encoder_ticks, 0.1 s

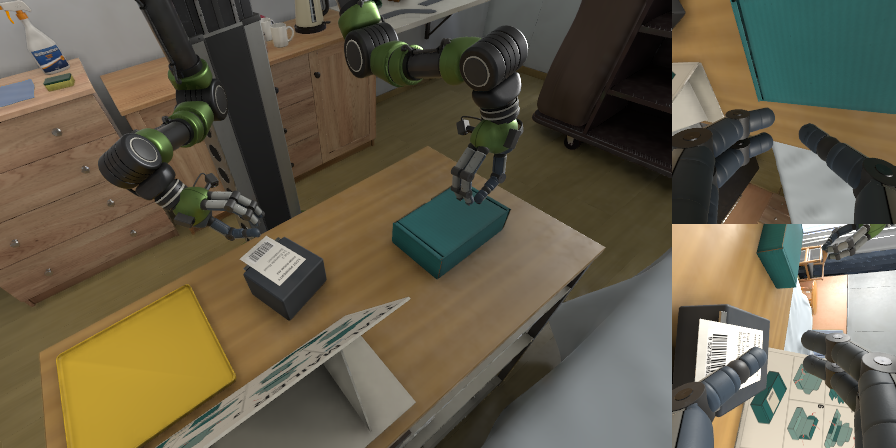R joints 48 -19 126 32 -100 -74, 407 -303 966, 79 53 -32, 27 17 95, 29, tips 0 -23 145, 12 23 147, -12 23 147. L joints -16 35 74 -14 -94 -94, 685 14 977, 7 -48 -87, 38 82 -42, 20, tips 0 21 144, 12 -16 145, -12 -16 145. Torso joints 669. Base. Camera 867 -492 1430, -52 46 -72, 71 70 -8
2595,1829,3477,2409,910,1205,29,0,-23,145,12,23,147,-12,23,147,1869,2446,2893,1892,974,981,20,0,21,144,12,-16,145,-12,-16,145,669,0,0,2048

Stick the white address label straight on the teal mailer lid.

2766,1818,3377,2501,875,1017,29,0,-24,145,12,23,147,-12,23,147,1869,2447,2892,1893,975,980,26,0,23,146,12,-22,147,-12,-22,147,669,0,0,2048
